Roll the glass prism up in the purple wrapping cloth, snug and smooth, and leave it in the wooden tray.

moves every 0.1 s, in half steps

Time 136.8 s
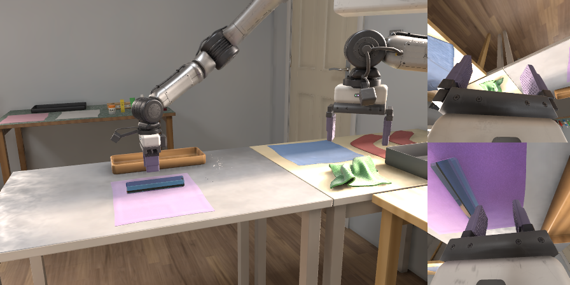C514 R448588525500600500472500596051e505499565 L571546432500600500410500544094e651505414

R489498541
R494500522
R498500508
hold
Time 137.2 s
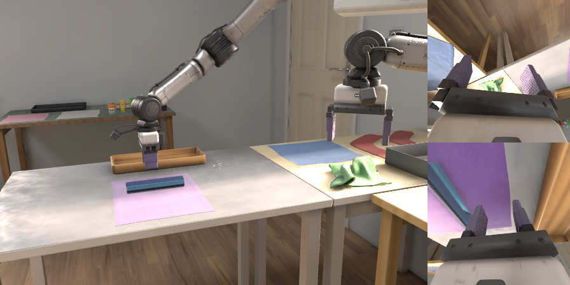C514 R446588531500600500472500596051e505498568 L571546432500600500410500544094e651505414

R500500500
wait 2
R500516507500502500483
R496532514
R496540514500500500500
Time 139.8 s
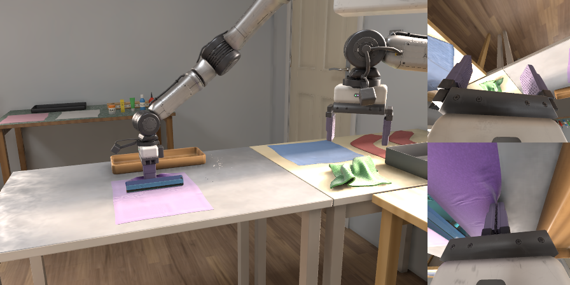C514 R445600534500600500472500596002e506504558 L571546432500600500410500544094e651505414

R506494499505500501500
R507482492512500505500
R507472475519500505500
R508466461525500507500
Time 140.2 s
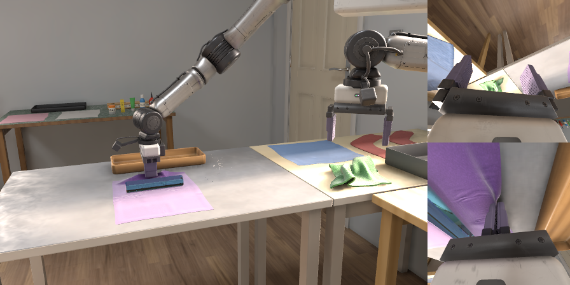C514 R446596532498600508472491596002e505503560 L571546432500600500410500544094e651505414

R512468449527500507500
R516474444527500507500
R519482441530500508500
R518486439530500508500
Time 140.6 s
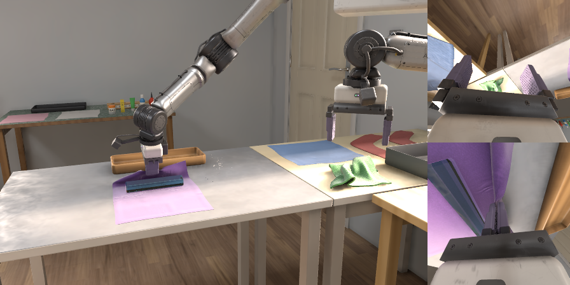C514 R450590520492595529473470592002e503503555 L571546432500600500410500544094e651505414

R517488442527500507500
R516490444523500508500
R514496448517500506500
R515502450513500502500
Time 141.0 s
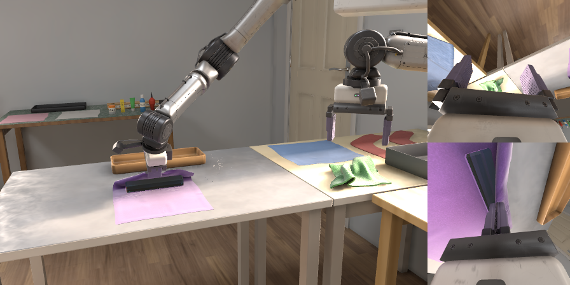C514 R453588507486588545476453585002e503507542 L571546432500600500410500544094e651505414

R514504453507500500500
R511506459
R507512473
R505516485
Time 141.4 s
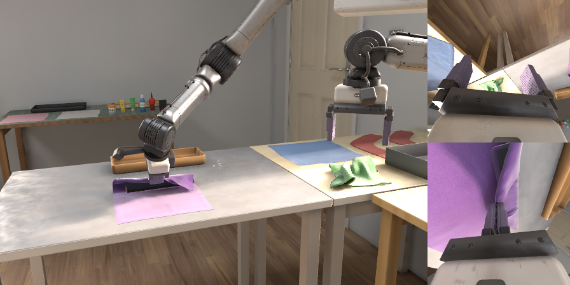C514 R455590499486587548476450583002e505509533 L571546432500600500410500544094e651505414

R502518496
R500516504
R499510505
hold
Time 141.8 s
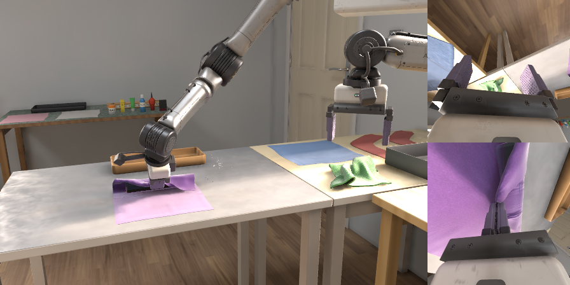C514 R456593499486587548476450583002e506510531 L571546432500600500410500544094e651505414

hold
hold
R500498500500500500540
R500496500500500500540
R500494500500500500540
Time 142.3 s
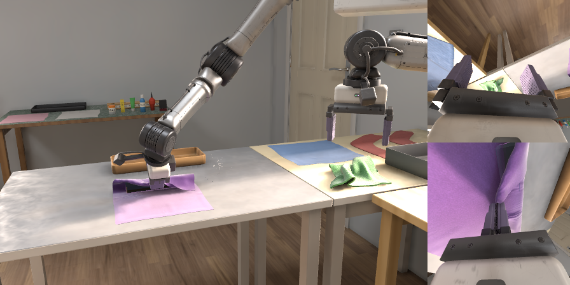C514 R456593499486587548476450583008e506510531 L571546432500600500410500544094e651505414

R499492503497500499540
R497490511485500495540
R493486525470500492532
R491482533454500488500
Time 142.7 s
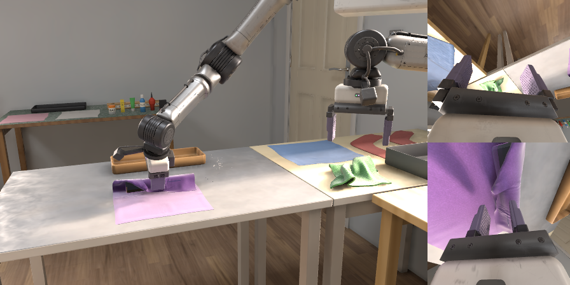C514 R455590501489592537474461589044e505509540 L571546432500600500410500544094e651505414

R490482536443500482500
R491490528439500482500
R491502521439500482500
R495508519440500484500
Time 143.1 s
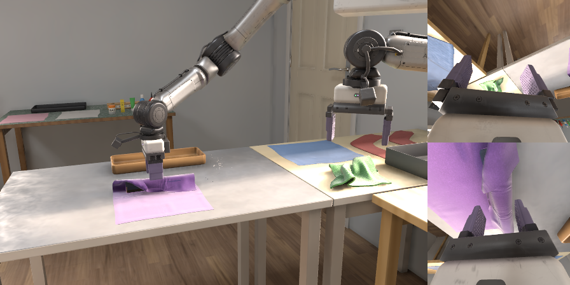C514 R453588507503600494472506596058e506505558 L571546432500600500410500544094e651505414

R496510516444502486500
R500518507462502490500
R501526495481500495500
R502528487492498498500
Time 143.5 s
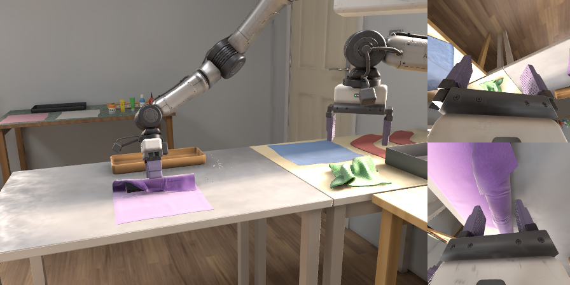C514 R453592509510593465474537590058e510508559 L571546432500600500410500544094e651505414

R502522492
R502512496
hold
hold
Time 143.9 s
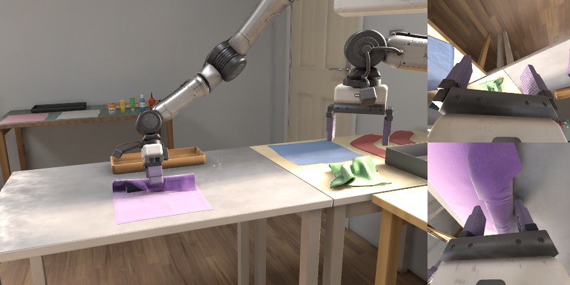C514 R453595508510593464474538589058e510509555 L571546432500600500410500544094e651505414

hold
R500500500500500500473
hold
R500500500
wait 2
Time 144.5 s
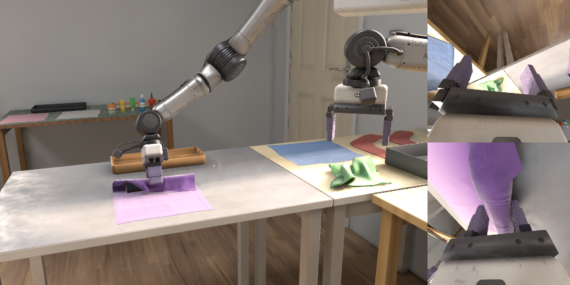C514 R453595508510593464474538589041e510509555 L571546432500600500410500544094e651505414

hold
hold
hold
R502500499511500503500
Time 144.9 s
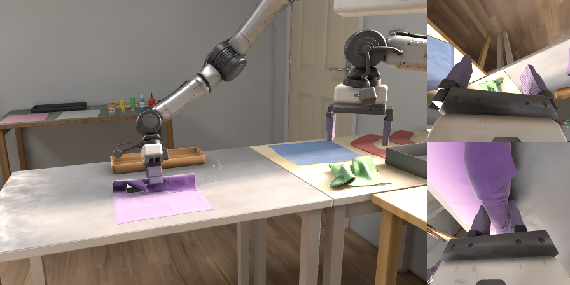C514 R453595508510593465474537589036e510509555 L571546432500600500410500544094e651505414

R501500495530500508500
R503500489546500512500
R505500488560500516500
R505502488568500518500
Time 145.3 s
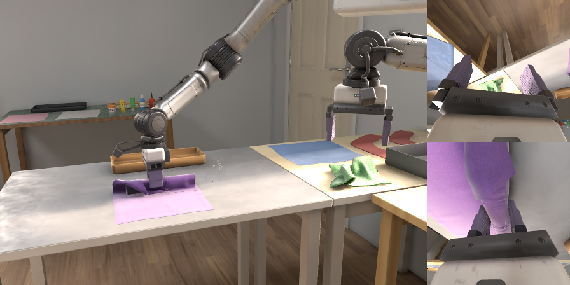C514 R454595506500600502472498596036e507507553 L571546432500600500410500544094e651505414

R505504488569500520500
R504504491564500519500
R502506492555500515500
R501504495537500511500
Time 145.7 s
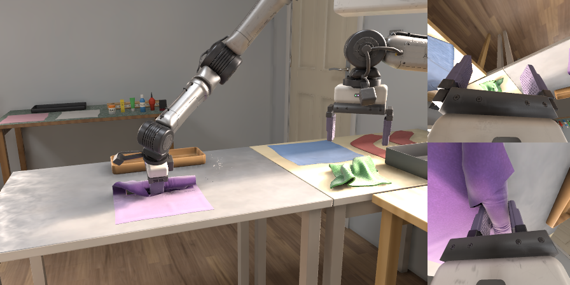C514 R454595503487589545475454585036e505509536 L571546432500600500410500544094e651505414

R502502499516500504500
hold
R501500502500500500500
hold
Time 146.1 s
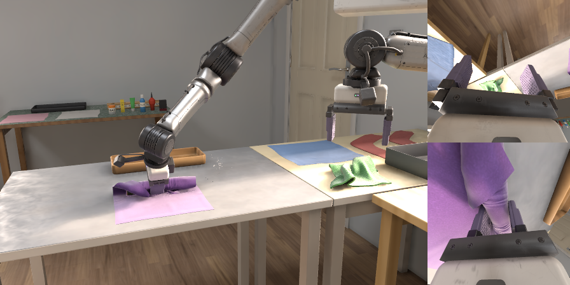C514 R454596503486587548476450583036e505510532 L571546432500600500410500544094e651505414

hold
R499500503497500499523
R499498503489500497500
R501498502469500490500
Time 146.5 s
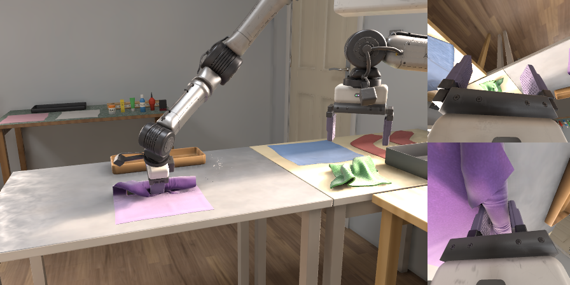C514 R454595503488590542475456586036e505510534 L571546432500600500410500544094e651505414

R499498503446500483500
R499498503425500479500
R500498500414500476500
R501500497417502476500
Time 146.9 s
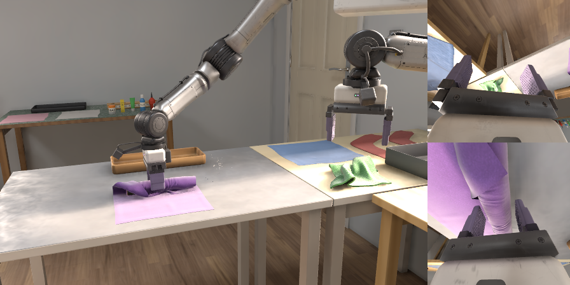C514 R454595504504599489472512595059e507507552 L571546432500600500410500544094e651505414

R500502496432502482500
R500502496460500491500
hold
hold
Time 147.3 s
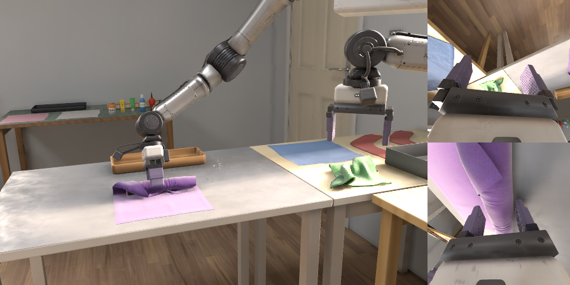C514 R454595503510593464474537589059e510509554 L571546432500600500410500544094e651505414

hold
R501500502500500500471
hold
hold
hold
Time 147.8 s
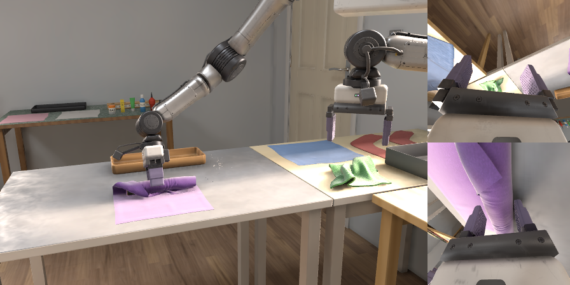C514 R454595503510593464474537589051e510509554 L571546432500600500410500544094e651505414

hold
hold
hold
hold
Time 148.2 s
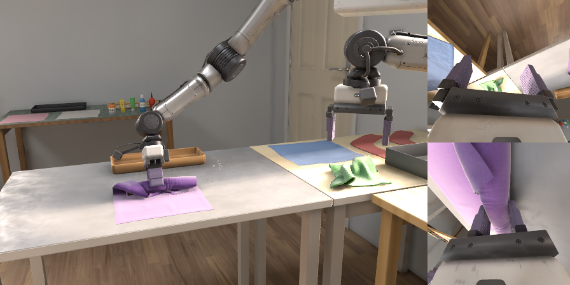C514 R454595503510593464474538589036e510509554 L571546432500600500410500544094e651505414

R500502500503500501500
R501502495519500505500
R504500491538500510500
R505502488555500515500
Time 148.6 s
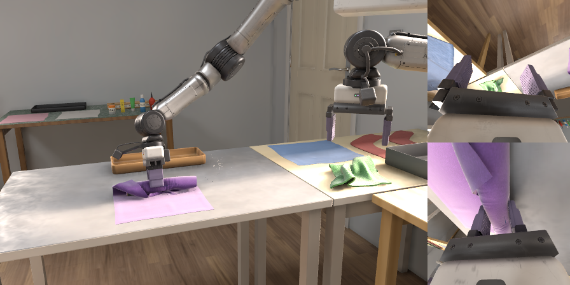C514 R455595502507597478473523593036e508508554 L571546432500600500410500544094e651505414

R505502488566500518500
R505504488569500520500
R505506488569500520500
R504506491561500518500
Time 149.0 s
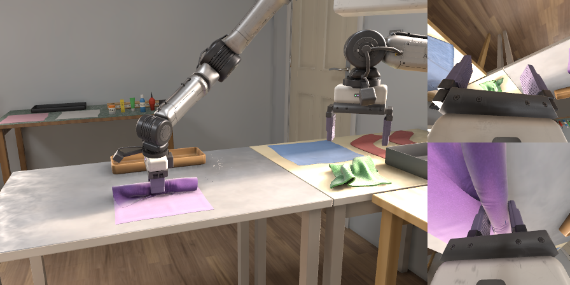C514 R455595500492596528473471592036e505508540 L571546432500600500410500544094e651505414

R503506494547500514500
R501504497526500508500
R500502500508500502500
hold
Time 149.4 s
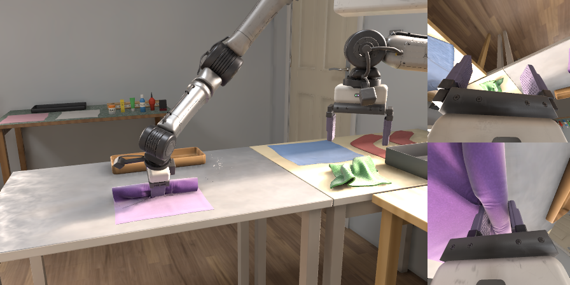C514 R455595499486586548476450583036e505510529 L571546432500600500410500544094e651505414

hold
R503500501497500499523
R503500501489500497500
R501500502469500490500
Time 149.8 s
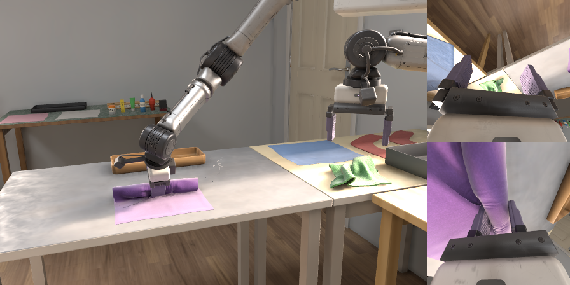C514 R456595499487588545475453585036e505510531 L571546432500600500410500544094e651505414

R499498503444500484500
R502500503424500477500
R501498502414500476500
R498500497418502478500
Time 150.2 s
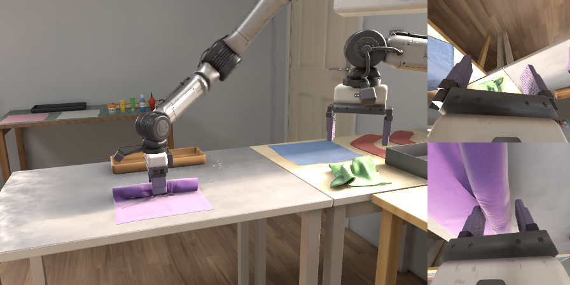C514 R456595499502600496472505596059e506508550 L571546432500600500410500544094e651505414

R497502495432502482500
R498502497460500491500
hold
R500500500497500499500
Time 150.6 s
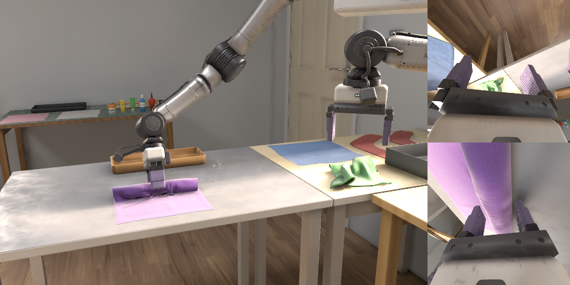C514 R456595499510593464474537589059e509509552 L571546432500600500410500544094e651505414

hold
R500500500
R500500500501500502471
hold
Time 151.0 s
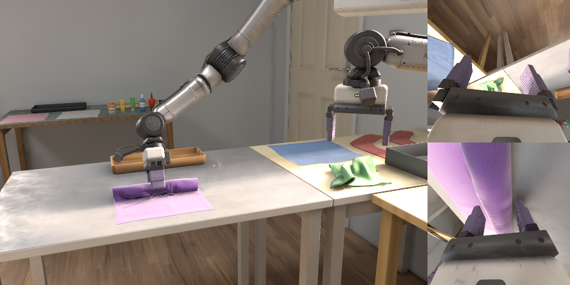C514 R456595499510593464474538589059e510509553 L571546432500600500410500544094e651505414

hold
hold
hold
hold
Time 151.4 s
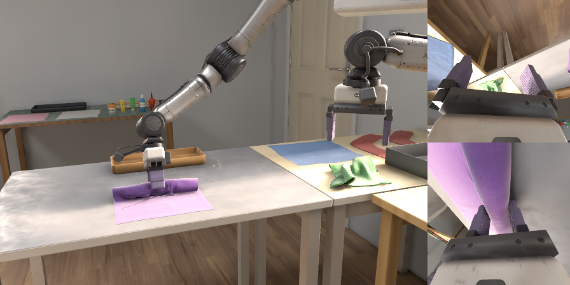C514 R456595499510593464474537589037e510509553 L571546432500600500410500544094e651505414

hold
hold
R500502500504500500500
R502500496521500504500
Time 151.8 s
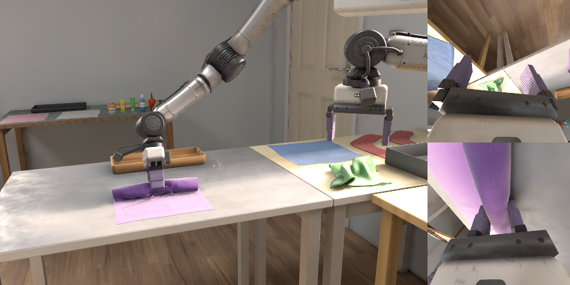C514 R456595499510593465474537589036e509509553 L571546432500600500410500544094e651505414

R504500491538500510500
R505502488555500515500
R506502490566500518500
R506504490569500520500
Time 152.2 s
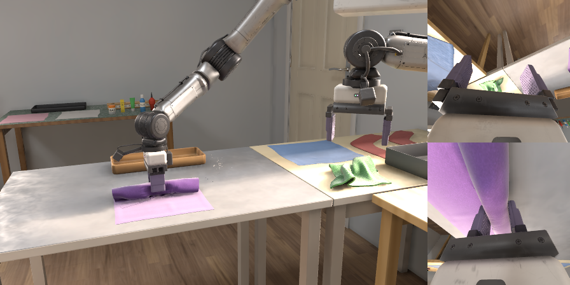C514 R456595497500600502472498596036e505508547 L571546432500600500410500544094e651505414

R506506490568500518500
R504506491560500516500
R503506494547500514500
R502504496526500508500
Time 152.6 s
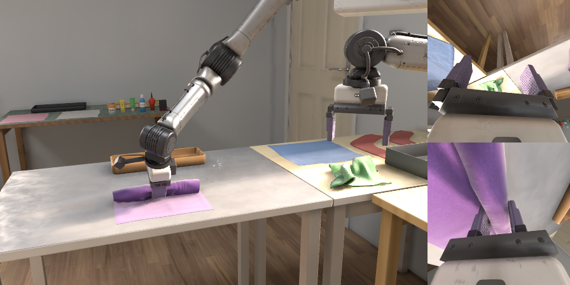C514 R457595495487588545475453585036e505510528 L571546432500600500410500544094e651505414

R502502499508500502500
hold
hold
R501502502496500498523
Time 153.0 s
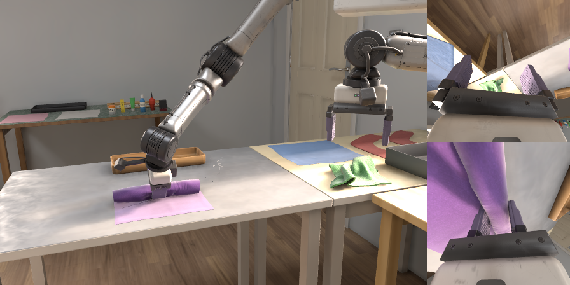C514 R457595494486586548476450583036e505510526 L571546432500600500410500544094e651505414

R501500502491500496500
R502500503469500490500
R502500503444500484500
R500498504424500477500
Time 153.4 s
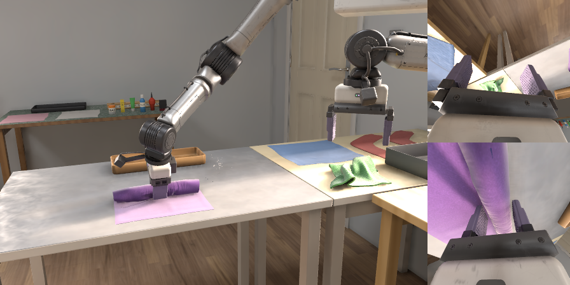C514 R457595495492596527473472592054e505509537 L571546432500600500410500544094e651505414

R498498501413500474500
R498500497418500478500
R498502497432502482500
R500500496459502489500
